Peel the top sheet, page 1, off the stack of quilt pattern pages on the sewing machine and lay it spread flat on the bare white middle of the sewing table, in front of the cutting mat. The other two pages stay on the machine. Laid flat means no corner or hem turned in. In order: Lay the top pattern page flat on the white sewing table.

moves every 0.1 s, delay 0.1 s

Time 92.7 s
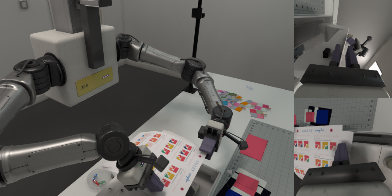C530 R509619344559580492466516407000e403583329 L548623378450517415491402485019e558599497

hold
L500500501500500500481
hold
hold
hold
hold
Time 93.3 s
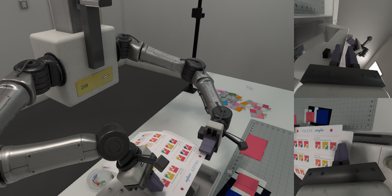C530 R509619344559580492466516407000e403583329 L548623378450517415491401485013e558599497

hold
hold
hold
L500499501500500499500
L503495504502500496500
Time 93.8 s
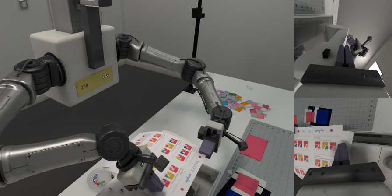C530 R509619344559580492466516407000e403583329 L548622378450517415491402485002e558599497

L507490509504500493500
L513485516505500489500
L516484520505501487500
L515488519505501488500
L512494515504501491500
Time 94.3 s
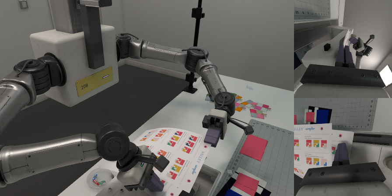C530 R510619344559580492466516407000e403583329 L554616386454534418472407477002e562584503

L506498508503501495500
hold
L499500500500500500500
hold
hold
R500506501495500503500 L506499509501500498500
